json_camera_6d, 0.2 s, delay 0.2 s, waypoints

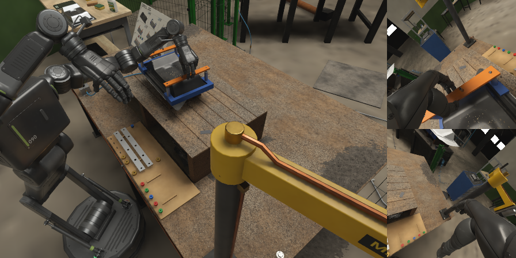R -246 -112 747, 5 69 72, 94 21 -26, 96, tips 15 -12 123, 21 106 124, 4 106 125, -13 107 122, -28 104 102. L -29 -266 1212, 6 69 72, -52 -59 61, 22, tips 15 -27 124, 24 -64 125, 6 -64 125, -10 -42 56, -22 -42 51. Base. Camera 1090, -5 -69 -73
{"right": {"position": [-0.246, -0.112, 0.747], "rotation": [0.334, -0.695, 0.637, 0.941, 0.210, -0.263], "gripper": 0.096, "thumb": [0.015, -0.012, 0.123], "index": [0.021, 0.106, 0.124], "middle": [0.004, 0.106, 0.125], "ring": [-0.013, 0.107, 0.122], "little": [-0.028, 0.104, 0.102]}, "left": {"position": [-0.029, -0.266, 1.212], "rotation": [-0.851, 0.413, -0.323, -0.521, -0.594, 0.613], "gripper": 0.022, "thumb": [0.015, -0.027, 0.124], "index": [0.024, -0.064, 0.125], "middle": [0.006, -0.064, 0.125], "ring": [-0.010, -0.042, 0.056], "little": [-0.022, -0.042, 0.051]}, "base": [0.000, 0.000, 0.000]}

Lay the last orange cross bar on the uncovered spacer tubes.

{"right": {"position": [-0.245, -0.111, 0.747], "rotation": [0.333, -0.697, 0.635, 0.941, 0.209, -0.265], "gripper": 0.096, "thumb": [0.015, -0.012, 0.123], "index": [0.021, 0.106, 0.124], "middle": [0.004, 0.106, 0.125], "ring": [-0.013, 0.107, 0.122], "little": [-0.028, 0.104, 0.102]}, "left": {"position": [-0.029, -0.259, 1.219], "rotation": [-0.847, 0.416, -0.331, -0.529, -0.597, 0.603], "gripper": 0.009, "thumb": [0.017, -0.050, 0.117], "index": [0.021, -0.051, 0.121], "middle": [0.005, -0.054, 0.121], "ring": [-0.011, -0.043, 0.055], "little": [-0.021, -0.041, 0.052]}, "base": [0.000, 0.000, 0.000]}
